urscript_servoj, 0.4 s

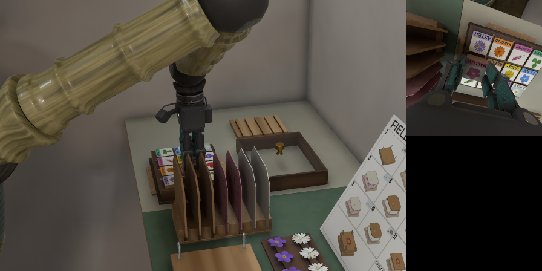R joints 135 44 34 125 -73 -57 -82, 595 -231 96, -1 0 -100, 60 80 -1, 44. Torso joints 633. Base. Camera -394 -1237 832, 64 63 -43, 69 -73 -4
servoj([2.3585, 0.7638, 0.5876, 2.1874, -1.2817, -0.9899, -1.4342])
rq_move(154)
set_torso([0.633])
set_base([0.000, 0.000, 0.0000])

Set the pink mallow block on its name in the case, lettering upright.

servoj([2.3430, 0.7581, 0.5795, 2.1890, -1.2992, -0.9724, -1.4382])
rq_move(176)
set_base([0.000, 0.000, 0.0001])
